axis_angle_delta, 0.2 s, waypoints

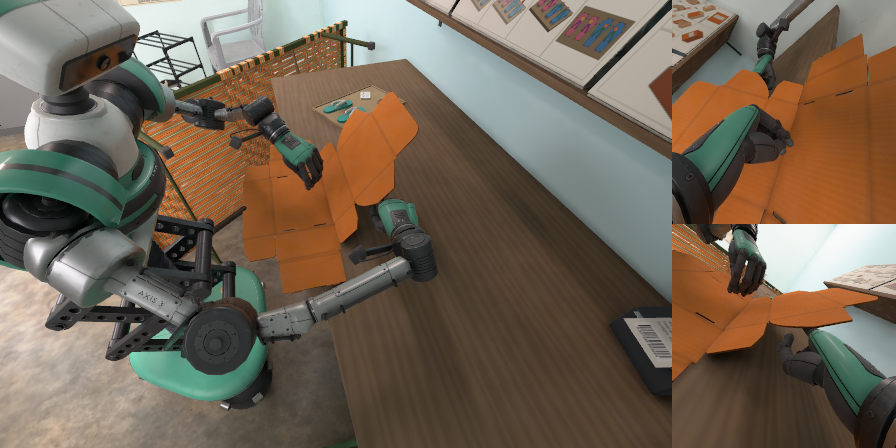R 626 -157 828, 7 46 -88, 12 88 47, 0, tips 39 83 86, 27 143 97, 6 40 64, -10 38 58, -22 38 54. L 478 25 840, 24 -16 -96, -52 81 -27, 0, tips 14 -59 118, 22 -50 124, 4 -45 122, -13 -51 121, -27 -53 109. Base. Camera 428 -594 1369, 12 65 -75, 97 -24 -4

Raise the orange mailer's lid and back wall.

right position: 0.0 0.0 -0.1; thumb: 0.0 0.0 0.0; index: 0.0 0.0 0.1; middle: 0.0 0.0 0.0; ring: 0.0 0.0 0.0; little: 0.0 0.0 0.0
left position: -0.5 1.9 -0.9; rotation: 0.33 0.39 -0.86 14.2; gripper: 0.0; thumb: 0.2 -0.2 -0.1; index: -0.2 0.5 -0.2; middle: 0.0 -0.1 0.1
base: 0.0 0.0 0.0
